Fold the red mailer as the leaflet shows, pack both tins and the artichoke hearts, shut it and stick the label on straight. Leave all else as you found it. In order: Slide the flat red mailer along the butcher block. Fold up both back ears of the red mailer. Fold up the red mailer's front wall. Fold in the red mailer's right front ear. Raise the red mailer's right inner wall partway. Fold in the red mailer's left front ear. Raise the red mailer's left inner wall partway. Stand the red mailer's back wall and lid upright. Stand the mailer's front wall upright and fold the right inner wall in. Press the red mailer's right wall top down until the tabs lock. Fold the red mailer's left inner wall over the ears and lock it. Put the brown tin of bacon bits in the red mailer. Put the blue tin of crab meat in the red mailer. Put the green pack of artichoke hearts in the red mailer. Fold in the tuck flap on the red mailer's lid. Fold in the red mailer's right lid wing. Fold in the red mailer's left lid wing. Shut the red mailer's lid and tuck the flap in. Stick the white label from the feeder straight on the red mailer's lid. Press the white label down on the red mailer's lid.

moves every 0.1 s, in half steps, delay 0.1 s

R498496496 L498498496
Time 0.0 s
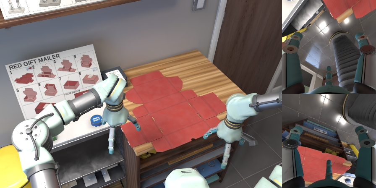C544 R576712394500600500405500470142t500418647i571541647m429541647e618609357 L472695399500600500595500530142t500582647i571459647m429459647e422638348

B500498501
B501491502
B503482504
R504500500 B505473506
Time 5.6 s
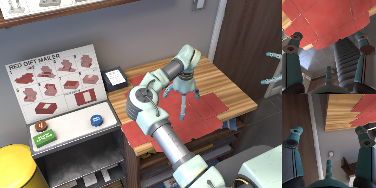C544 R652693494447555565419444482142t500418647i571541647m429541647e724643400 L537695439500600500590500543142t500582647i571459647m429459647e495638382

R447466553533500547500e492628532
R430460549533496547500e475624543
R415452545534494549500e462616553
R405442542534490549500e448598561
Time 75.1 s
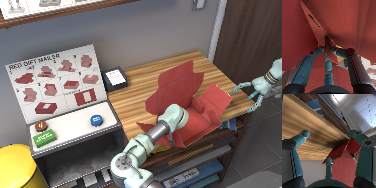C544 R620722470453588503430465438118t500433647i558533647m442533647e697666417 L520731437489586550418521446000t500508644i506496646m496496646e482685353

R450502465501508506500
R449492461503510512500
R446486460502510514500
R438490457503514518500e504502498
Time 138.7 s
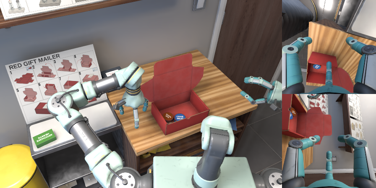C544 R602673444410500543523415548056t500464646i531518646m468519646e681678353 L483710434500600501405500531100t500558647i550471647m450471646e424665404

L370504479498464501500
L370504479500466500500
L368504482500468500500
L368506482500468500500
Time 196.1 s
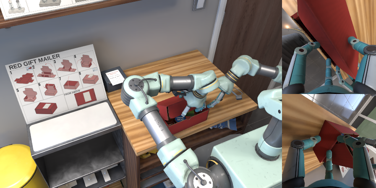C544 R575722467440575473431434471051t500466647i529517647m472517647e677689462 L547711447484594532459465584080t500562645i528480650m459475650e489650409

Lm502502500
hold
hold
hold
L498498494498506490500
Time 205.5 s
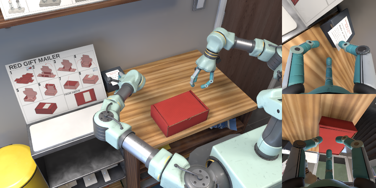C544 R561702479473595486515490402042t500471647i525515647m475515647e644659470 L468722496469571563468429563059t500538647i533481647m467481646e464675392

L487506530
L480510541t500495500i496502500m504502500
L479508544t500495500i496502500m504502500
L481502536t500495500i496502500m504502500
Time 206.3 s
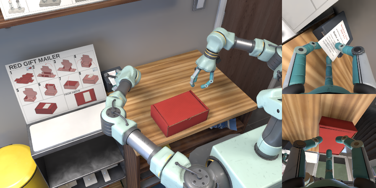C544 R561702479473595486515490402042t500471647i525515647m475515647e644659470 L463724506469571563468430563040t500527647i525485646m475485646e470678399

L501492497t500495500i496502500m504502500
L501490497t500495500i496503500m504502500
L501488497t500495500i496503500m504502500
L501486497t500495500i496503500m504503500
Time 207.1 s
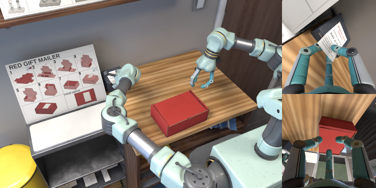C544 R561702479473595486515490402042t500471647i525515647m475515647e644659470 L463721507469571563468429563017t500514647i516491647m484491646e470677399

L503486497t500495500i496502500m504502500
Lt500495500i496503500m504503500
Lt500495500i495503500m504503500
Lt500500499i495503500m505503500
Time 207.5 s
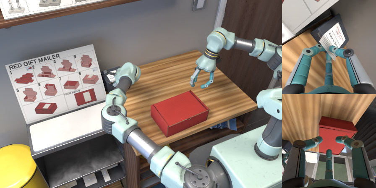C544 R561702479473595486515490402042t500471647i525515647m475515647e644659470 L463719507469571563468429563008t500508647i512493647m488493647e470676399

L501494497t500500499i494503499m500500499
L501480497i494504499m499500499
L503464497t500496498i494503497m505503497
L505444491t500490495i488507492m513508494
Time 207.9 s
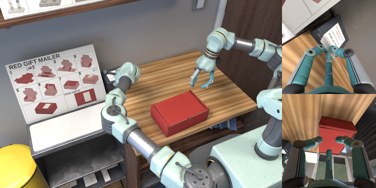C544 R561702479473595486515490402042t500471647i525515647m475515647e644659470 L463719507469571563468429563004t500509647i509495648m490494646e470675399

L509438485t500484491i481511486m519511488
L507450486t500483490i480512485m518512487
Lt500484491i481511486
R501498497 L500492496
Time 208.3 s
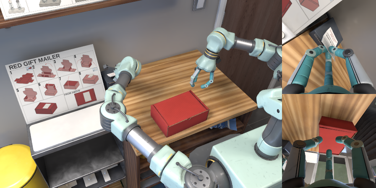C544 R561702479473595486515490402042t500471647i525515647m475515647e644659470 L464709505469571563468429563000t500507646i506496646m495496645e469670398

hold
hold
L501496497
L501496497
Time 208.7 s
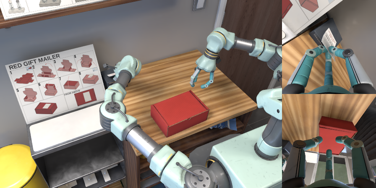C544 R561702479473595486515490402042t500471647i525515647m475515647e644659470 L464709505469571563468429563000t500507646i506496646m495496645e469669398

R503496497
hold
hold
R500496496 L533482480
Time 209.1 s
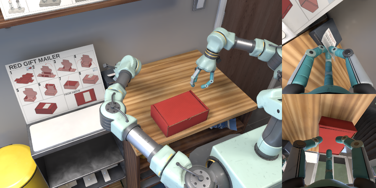C544 R561702479473595486515490402042t500471647i525515647m475515647e644659470 L464709505469571563468429563000t500507646i506496646m495496645e469669398

L563464464
L589448449
L593448448
L597452446
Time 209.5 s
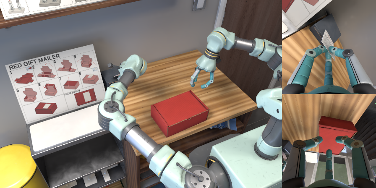C544 R561701479473595486515490402042t500471647i525515647m475515647e644659470 L472704501469571563468429563000t500507646i506496646m495496645e468665396

L598460445498498501500
L606470442
L613482439
L616490436
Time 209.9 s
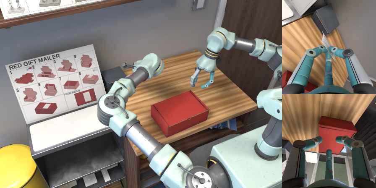C544 R561701479473595486515490402042t500471647i525515647m475515647e644659470 L489697491468570563468429563000t500507646i506496646m495496645e470657395

L618498435
L618500435
L620504434
L620502434499498498500
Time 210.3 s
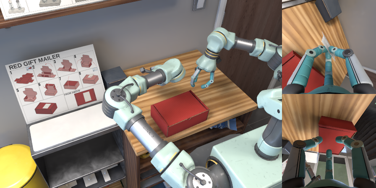C544 R561701479473595486515490402042t500471647i525515647m475515647e644659470 L509697481468570563468429563000t500507646i506496646m495496645e475652398

L618502435
L618502435
L613504434
L599514436e578472536
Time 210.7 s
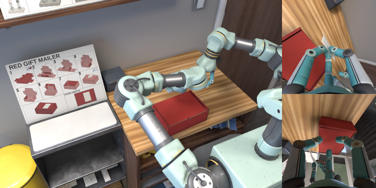C544 R561701479473595486515490402042t500471647i525515647m475515647e644659470 L530697470467571563467429563000t500507646i506496646m495496645e486646405

L577526441500500500500e570472527
L552538448e552486521
L534546451e536504519
L522548456e528510519
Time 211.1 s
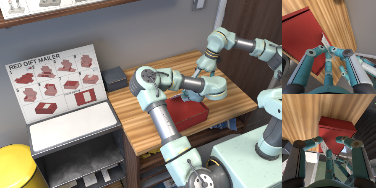C544 R562701479473595486515490402042t500471647i525515647m475515647e644659470 L545702460467570563468429562000t500507646i506496646m495496645e499640410

L518550460e529508518
L515550468e528512519
L512548473
L507534482
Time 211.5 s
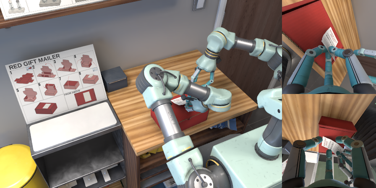C544 R561701479473595486515490402042t500471647i525515647m475515647e644659470 L549710453467570563467429562000t500507646i506496646m495496645e504641413

hold
hold
hold
hold
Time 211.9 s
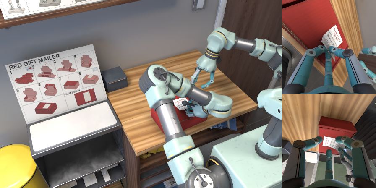C544 R561701479473595486515490402042t500471647i525515647m475515647e644659470 L550715451467571563467429563000t500507646i506496646m495496645e506643415

hold
hold
L496496495
hold
hold
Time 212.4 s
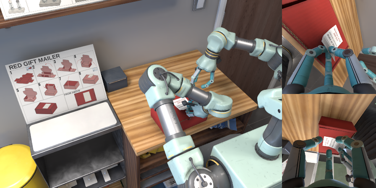C544 R562701479473595486515490402042t500471647i525515647m475515647e644659470 L550715451467571563467429563000t500507646i506496646m495496645e506643415

L498498496
hold
hold
R476506489508490492500 L499502498500498500500
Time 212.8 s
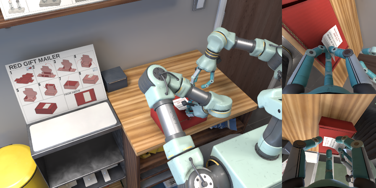C544 R561701479473595486515490402042t500471647i525515647m475515647e644659470 L550715451467571563467429563000t500507646i506496646m495496645e506643415

R449514478513480486500 L499504498500496500500e507498501
R427520470519470479500 L497508499500496500500e513496501
R422520470519470479500 L496508500500496500500e511492500
R424520469518470477500 L497508499500496500500
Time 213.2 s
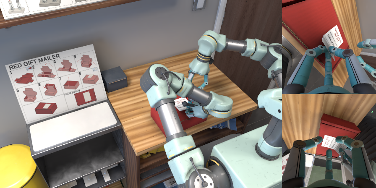C544 R553704476483598491526495404042t500471647i525515647m475515647e635657469 L550716451466571562466429562000t500507646i506496646m495495645e507643415

R430524469519470479500 L499506498500496500500
R441532464516472480500
R459540461513478486500 L499500498
R483546459509488490500
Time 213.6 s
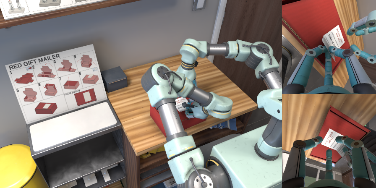C544 R542709471496600499542501409042t500471647i525515647m475515647e616653466 L549717451465571561465429562000t500507646i506496646m495495645e509642416

R500546465505494496500
R508530477
hold
R502500495
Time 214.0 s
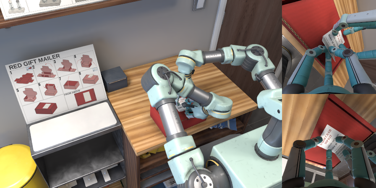C544 R542717466499600502546502411042t500471647i525515647m475515647e612656466 L549717451465571561465429562000t500507646i506496646m495495645e509642416

hold
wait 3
L502498499
hold
hold
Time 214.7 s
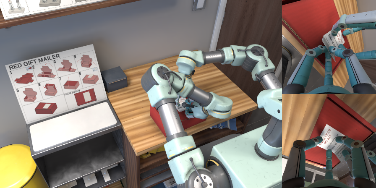C544 R542717465499600502546502411042t500471647i525515647m475515647e612656466 L549717451465571561465429562000t500507646i506496646m495495645e509642416

R500506500
R501514502
R501520502
R500518500
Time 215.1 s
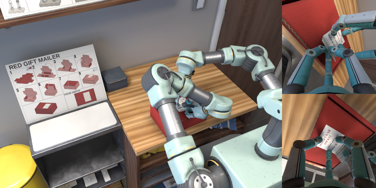C544 R542718466499600502546502411042t500471647i525515647m475515647e612657466 L550718451465571561465429562000t500507646i506496646m495495645e509642416

R501514497
R501518497
hold
hold
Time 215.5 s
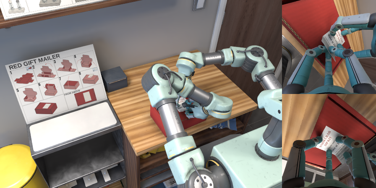C544 R542719466499600502546502411042t500471647i525514646m475515646e612658467 L550718451465571561465429562000t500507646i506496646m495496645e509643416

Rt500499500 Lt500501498
Lt500506499
Ri500500501m500499501 Lt500506499
Lt500506499
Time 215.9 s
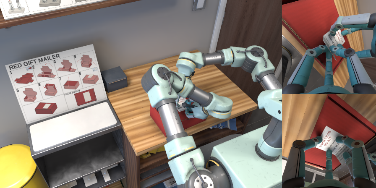C544 R542719466499600502546502411042t500471646i525514646m475515646e612658467 L550718451465571561465429562000t500512646i506499646m496499644e509643416

Lt500506499
Lt500506498
Lt500506499
Lt500507501m516504490
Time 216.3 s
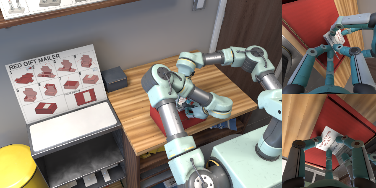C544 R542719466499600502546502411042t500471646i525514646m475515646e612658467 L550718451465571561465429562005t500520645i506503644m496503643e509643416

Lt500503502
hold
hold
Ri500501502 Lt500499500
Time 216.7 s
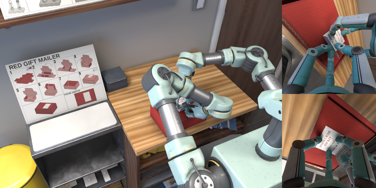C544 R542719466499600502546502411042t500471646i525514646m475514646e612658467 L550717451465571561465429561010t500525647i506504644m496504642e509643416

hold
Rt500500501m500500502
hold
L500500500
L498500501
Ri501502501m499500501
hold
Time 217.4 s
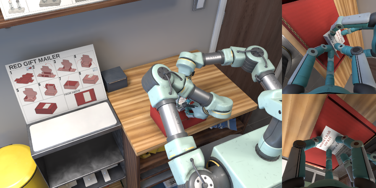C544 R542719466499600502546502411042t500471647i525514647m475514647e612658467 L550718451465571561465429562009t500525647i506504644m496504642e509643416

hold
L500498496
L502496490
Rt500500499m499500500 L506494484
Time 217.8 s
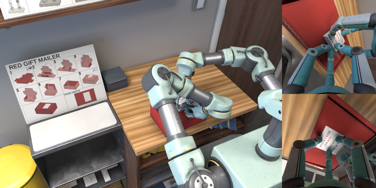C544 R542719466499600502546502411042t500471647i525514647m475514647e612658467 L550718451465571561465429562009t500525647i506504644m496504642e509643416

L509492481
L510492478
L511490476
L512488473
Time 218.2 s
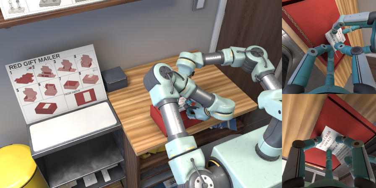C544 R542719466499600502546502411042t500471646i525514646m475514646e612658466 L551717448465571561465429562009t500525647i506504644m496504642e510642416

L514488472
L508492479
Rt500500501i501503502
hold
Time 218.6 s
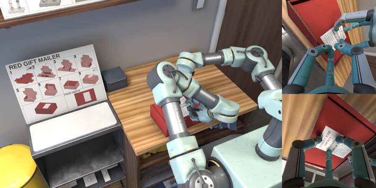C544 R542719466499600502546502411042t500471646i525514646m475514646e612658466 L553715444465571562465429561009t500525647i506504644m496504642e513640416

hold
hold
R501498497501500502500m499500501 L502492488485504491500
R503482497503500501500 L498484479471506484500
R501472502 L473470472465506480500
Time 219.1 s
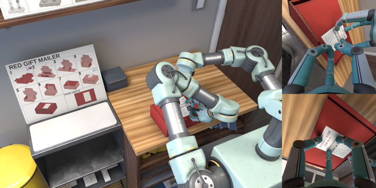C544 R542719466499600502546503411042t500471647i524515647m474515647e612658466 L554715443467574559464433565009t500525647i506504644m496504642e513640416

R494470507503500501500i501500500 L444460470469504483500
R489482515i500498499m501500500 L421452468477502486500
R485500521503500503500 L413450470480502489500
R490516517m501500499 L412450472483500492500
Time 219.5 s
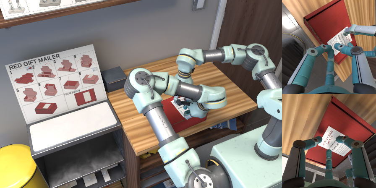C544 R541715468498600503546504411043t500471647i526515647m474515647e612655466 L544709438477586545460449576009t500525647i506504644m496504642e493641408

R495528509505500502500 L410452473482500493500
R501530502 L411452475483500492500
R502526499 L413450474483500492500
R502522499 L413450474483500492500
